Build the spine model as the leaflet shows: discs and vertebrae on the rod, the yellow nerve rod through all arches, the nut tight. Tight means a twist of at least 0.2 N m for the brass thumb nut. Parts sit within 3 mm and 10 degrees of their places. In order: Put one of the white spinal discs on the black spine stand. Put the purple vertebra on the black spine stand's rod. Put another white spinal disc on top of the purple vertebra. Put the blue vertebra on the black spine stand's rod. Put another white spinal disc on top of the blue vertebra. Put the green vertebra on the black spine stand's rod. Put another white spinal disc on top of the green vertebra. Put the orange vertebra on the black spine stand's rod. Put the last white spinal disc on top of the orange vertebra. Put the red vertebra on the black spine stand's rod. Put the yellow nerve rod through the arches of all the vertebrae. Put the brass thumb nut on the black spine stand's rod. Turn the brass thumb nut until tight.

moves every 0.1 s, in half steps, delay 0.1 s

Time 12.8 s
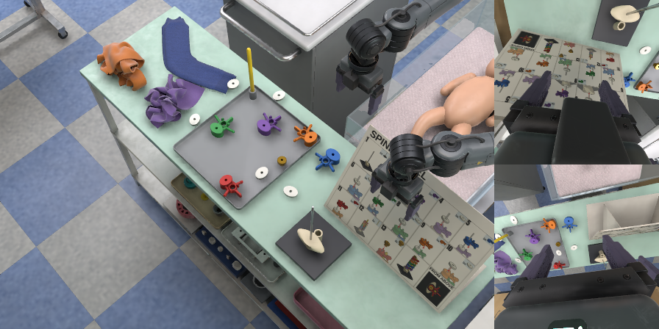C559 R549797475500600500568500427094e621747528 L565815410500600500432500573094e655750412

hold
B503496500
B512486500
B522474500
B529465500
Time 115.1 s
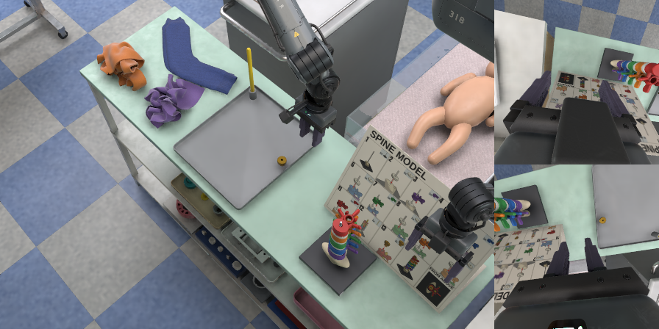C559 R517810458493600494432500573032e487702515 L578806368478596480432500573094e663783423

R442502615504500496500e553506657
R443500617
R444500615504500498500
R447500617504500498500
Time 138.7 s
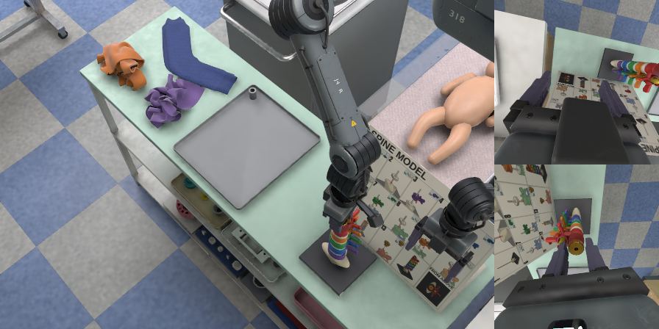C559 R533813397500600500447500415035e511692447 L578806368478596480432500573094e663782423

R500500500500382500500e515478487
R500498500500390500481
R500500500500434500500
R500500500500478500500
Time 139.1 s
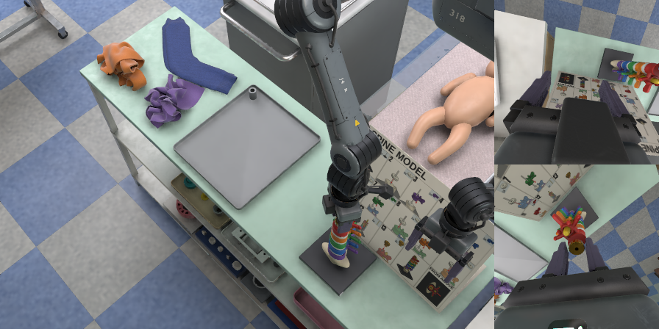C559 R534813397500600500526500403035e514688445 L578806368478596480432500573094e664782422

hold
hold
hold
R500500500500508500500
R500500500500550500500e481528515
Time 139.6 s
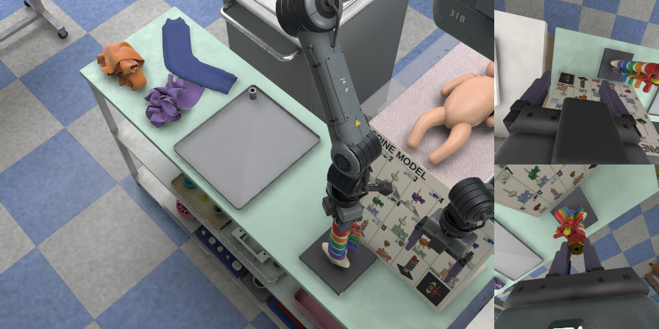C559 R533813397500600500529500404027e515687445 L578806368478596480432500573094e664782422

R500500500500594500500
R500500500500614498500
R500500500500616498500
R500500500500616500500
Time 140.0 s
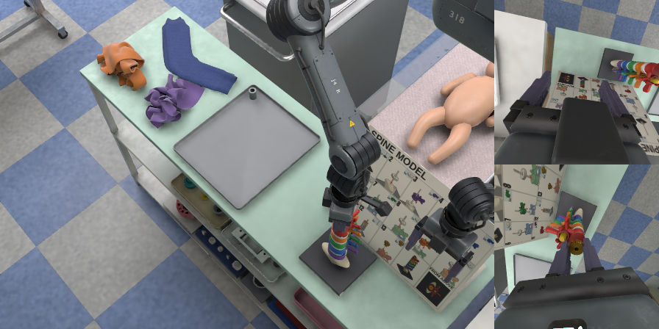C559 R533813397500600500461500408027e510694449 L578806368478596480432500573094e663783423

R500500498500616500500
R500500498500618500500
R500500498500618500500
R500500498500618500500
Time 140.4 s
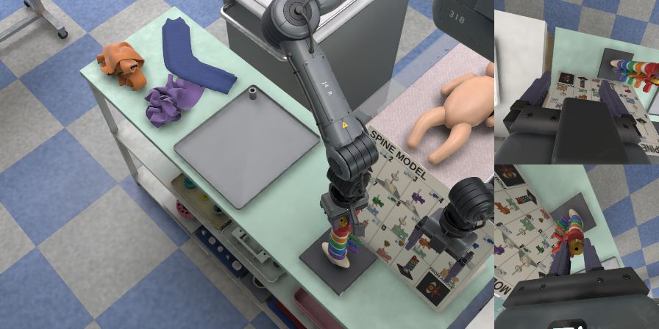C559 R534813398500600500401500483027e506705453 L578806368478596480432500573094e663783423

R498500498500618500500
R498500498500616500500e497526510
R498500498500616500500
R498500498500618500500e497526512
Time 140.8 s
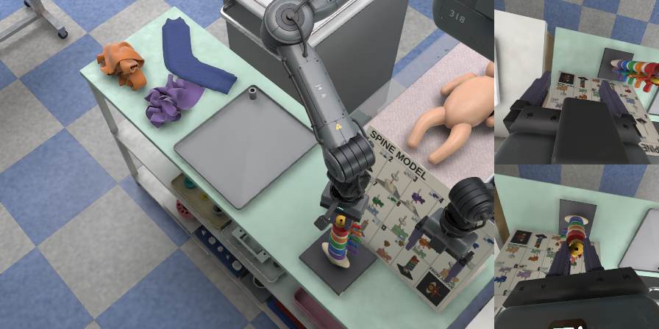C559 R534813398500600500425500566027e505711456 L579806368479596480432500573094e664782422

R498500498500618500500
R498500498500616500500
R498500498500616502500e500516506
R498500500500618502500e500494498
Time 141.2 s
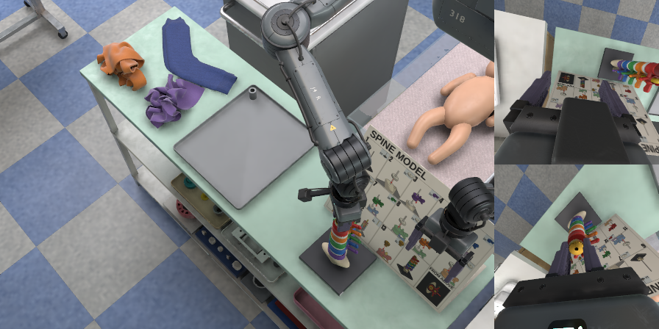C559 R534813397501600500493500600027e504717458 L579806368479596480432500573094e664782423

R498500500500618500500
R498500500500616500500e500500500
R498500500500618500500e502494494
R498500500502618500500e500492498
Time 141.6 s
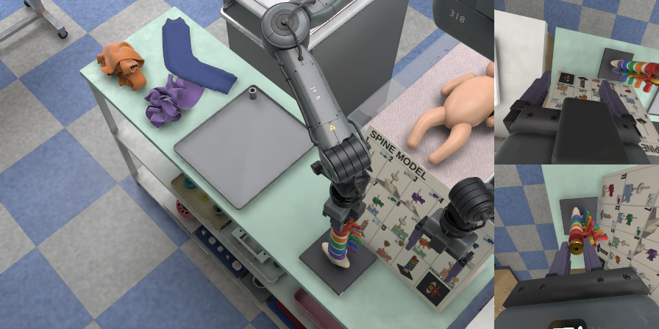C559 R534813397500600500580500559027e504717458 L578806368478596480432500573094e664782423

R498500500502618500500e500498500
R498500500502616500500e502502498
R498500500500608500500e500502500
R498500500500568500500
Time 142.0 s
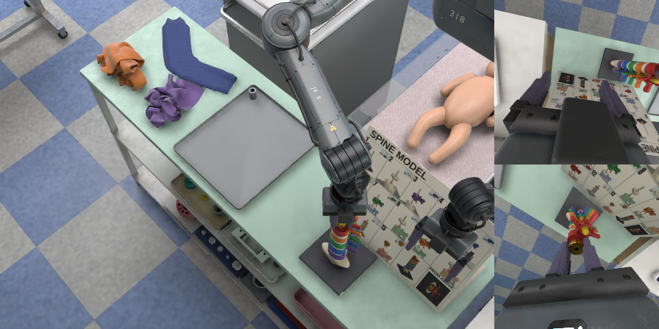C559 R534813397500600500599500487027e504717458 L579806368479596480432500573094e664782423

R498500500500524500500
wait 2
R498500500500500500515
R498500500500500500508
hold
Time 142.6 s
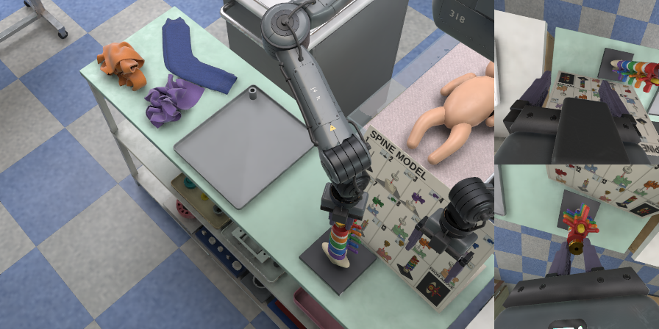C559 R534813397500600500594500467027e504717458 L579806368478596480432500573094e663782423

hold
hold
hold
R502500500500472500500
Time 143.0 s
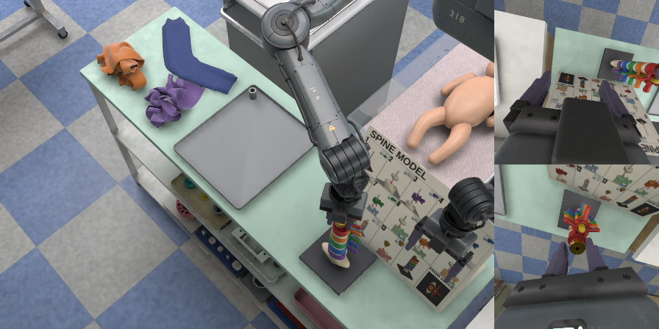C559 R533813397500600500594500467035e504717459 L578806368478596480432500573094e663782423

R502500500500426500500
R502498500500394500500e501466488
R500500500500384500500
R500500500500382500500
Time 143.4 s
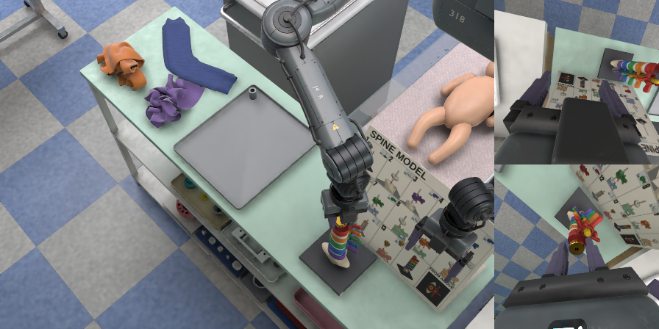C559 R533813397500600500597500525035e504713457 L578806368478596480432500573094e664782423

R500500500500382500500e505466486
R500498500500384500500
R500498500500384500500
R502500500500382500500e511464481
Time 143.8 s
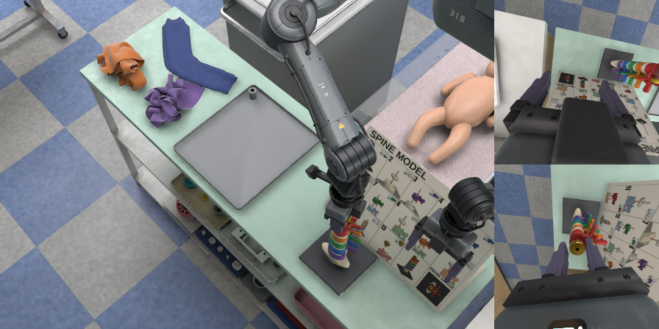C559 R533813397500600500542500591035e505706454 L578806368478596480432500573094e664782422

R500500500500382500500
R500500500500384500500
R498500500500384500500e513460483
R500500500500384500500
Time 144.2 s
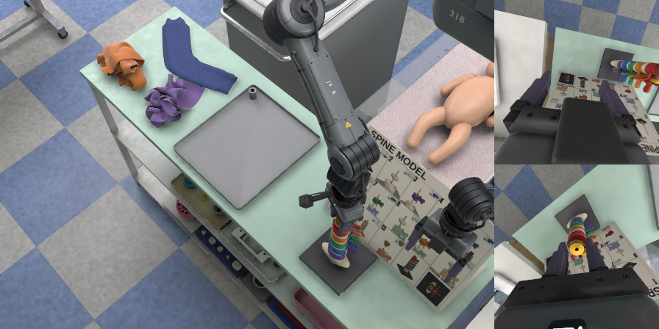C559 R533813397500600500455500589035e508698451 L578806368478596480432500573094e663782423

R500498500500384500500
R500500500500382498500e508486494
R500500500500382498500e500496500
R500500500500384500500e500502500
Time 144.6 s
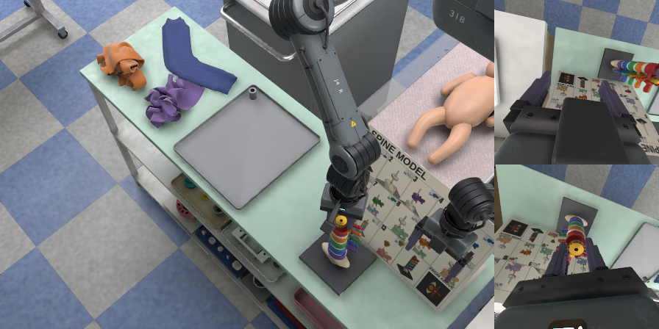C559 R533813397500600500402500521035e511692447 L578806368478596480432500573094e663782423

R500500500500384500500e500498500
R500500500500382500500e500500500
R500500500500382500500e502498498
R500500500500384500500e500502500
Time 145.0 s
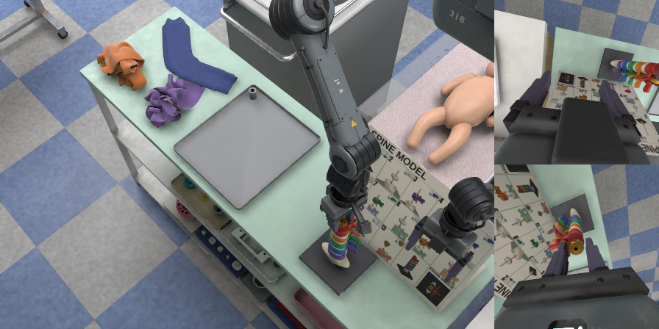C559 R533813397500600500422500437035e511692447 L578806368478596480432500573094e663782423

R500500500500384500500e494502504
R500500502500382500500
R500500500500382500500e513478489
R500500498500410498481
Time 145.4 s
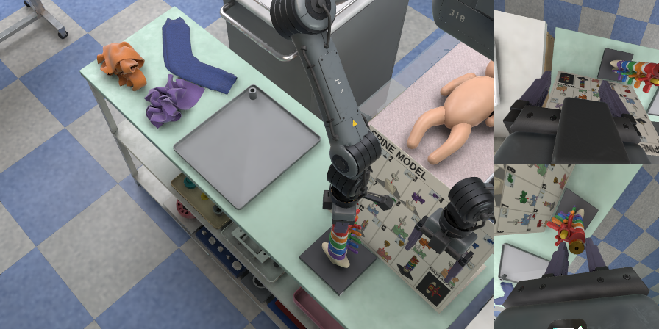C559 R533813397500600500511500401035e513690446 L578806368478596480432500573094e664782423

R500500500500458498500
R500500500500490500500
hold
hold
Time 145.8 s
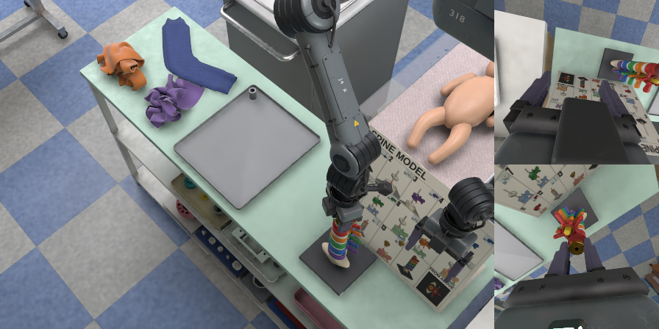C559 R534813397500600500530500404028e514689445 L578806368478596480432500573094e664782423

hold
R500500500500526500500
R500500500500574500500e473534522
R500500500500606500500
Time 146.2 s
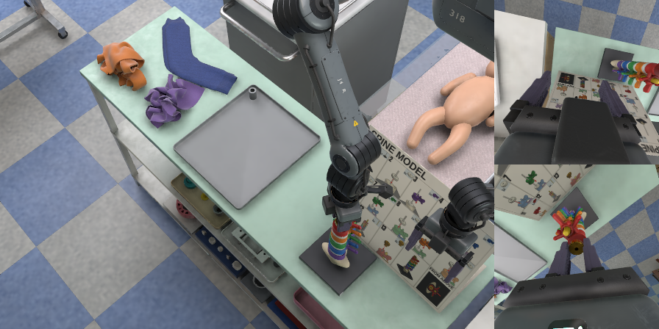C559 R534813397500600500504500400027e511692447 L578806368478596480432500573094e664782423

R500500500500616500500
R500500500500618500500
R500500500500618500500
R500500498500616500500
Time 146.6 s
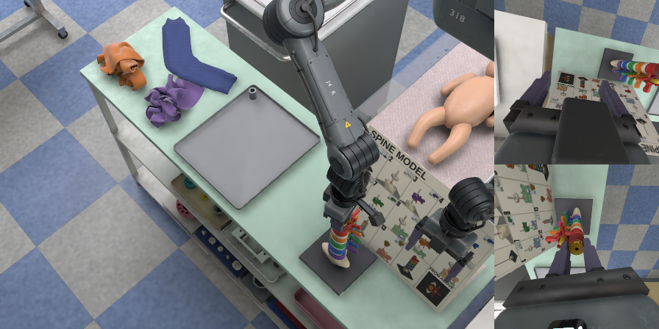C559 R534813397500600500425500434027e507701452 L578806368478596480432500573094e664782423

R500500498500616500500
R500500498500618500500
R498500498500616500500
R498500498500616500500e496522508
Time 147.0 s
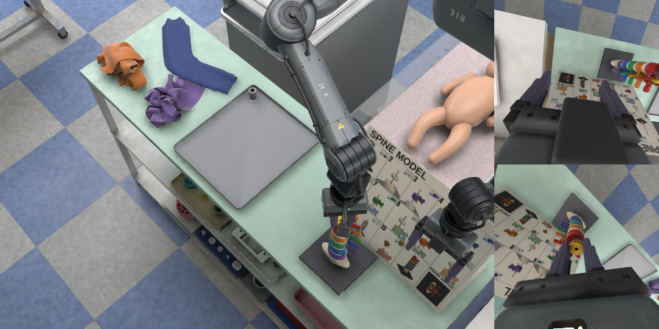C559 R534813398500600500400500506027e505707455 L579806368479596480432500573094e664782423

R498500498500618500500
R498500498500618500500
R498500498500618500500
R498500498500616500500e499526510
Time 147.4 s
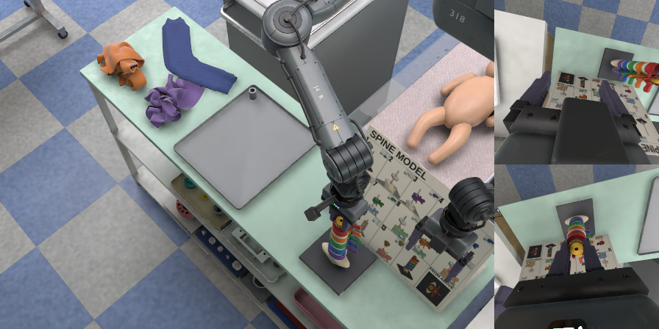C559 R534813397500600500442500581027e504713457 L579806368479596480432500573094e664782423

R498500498500616500500e500512504
R498500500500618500500e500496498
R498500500500618500500e500496498
R498500500500616500500e500502500
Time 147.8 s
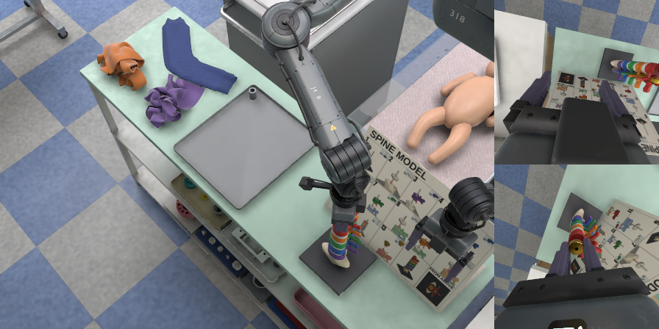C559 R534813397500600500526500596027e504716458 L579806368478596480432500573094e663782423

R498500500500616500500e500502500
R498500500500618500500e502500496
R498500500502618500500e502496496
R498500500502616500500e500502502
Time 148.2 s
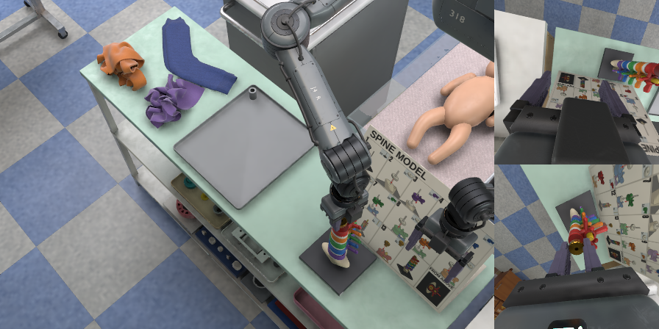C559 R534813397500600500592500540027e504717458 L579806368479596480432500573094e663782423

R498500500500616500500e500500500
R498500500500592500500
R498500500500544500500e500496498
hold
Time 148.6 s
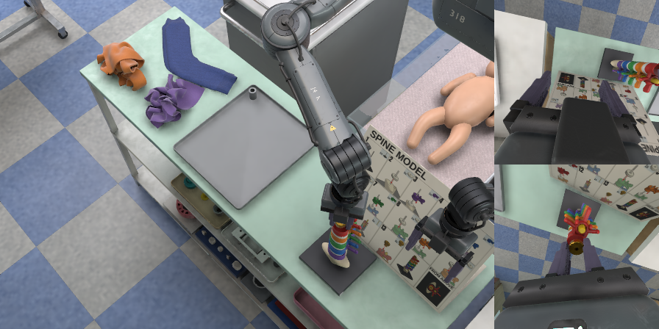C559 R534813397500600500595500468027e504717458 L579806368478596480432500573094e663782423

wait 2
R498500500500500500514
R498500500500500500508
hold
R498500500500498500500
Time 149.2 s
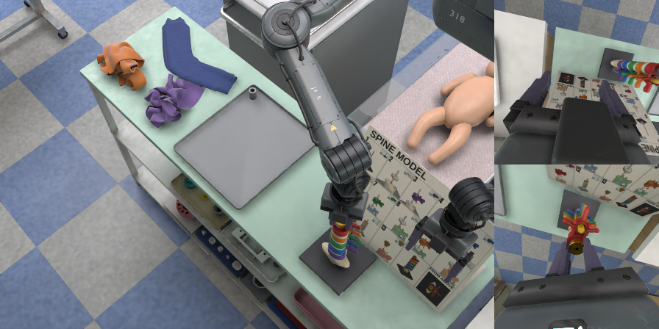C559 R533813397500600500594500466033e504716458 L579806368479596480432500573094e663782423

hold
hold
R502500500500472500500
R502500500500426500500
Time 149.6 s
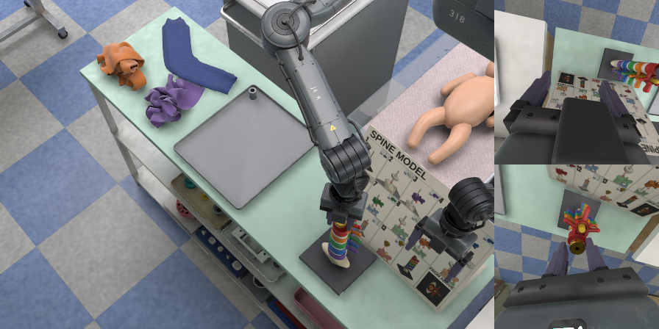C559 R533813397500600500595500469035e504716458 L578806368478596480432500573094e663782423

R502500500500394500500
R500500500500384500500
R500498500500382500500e505464484
R500498500500382500500
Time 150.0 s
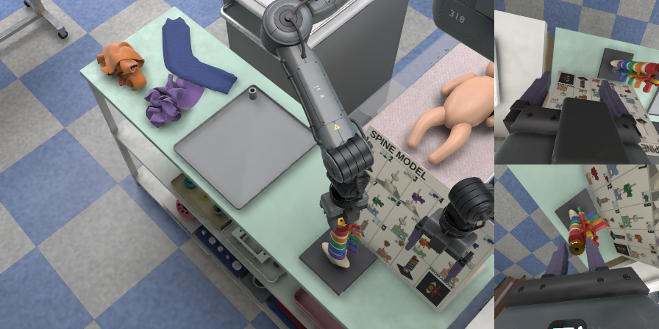C559 R533813397500600500583500556035e505709456 L578806368478596480432500573094e663782423

R500500500500384500500
R500500500500384500500e509464483
R500498500500384500500
R500498500500382500500
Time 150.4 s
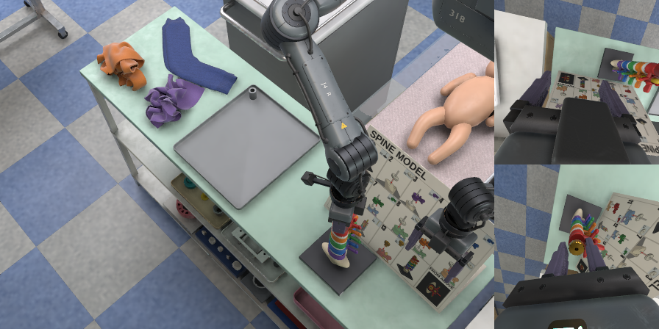C559 R533813397500600500510500600035e507702452 L578806368479596480432500573094e664782423

R500500500500382500500e513462481
R500500500500384500500
R500500500500384500500
R500500500500384498500
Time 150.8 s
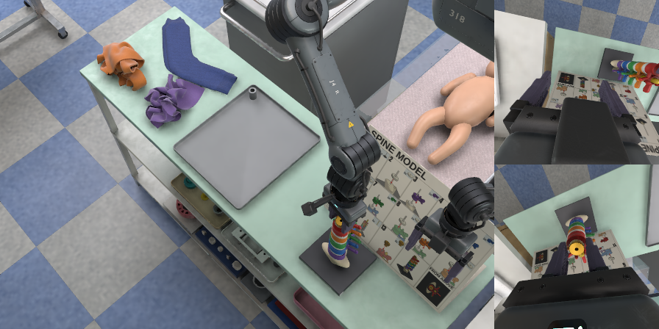C559 R533813397500600500436500577035e509696449 L578806368478596480432500573094e663782423

R500500500500382498500e508488494
R500500500500382500500e500498500
R500500500500384500500e500500500
R500500500500384500500e502498498
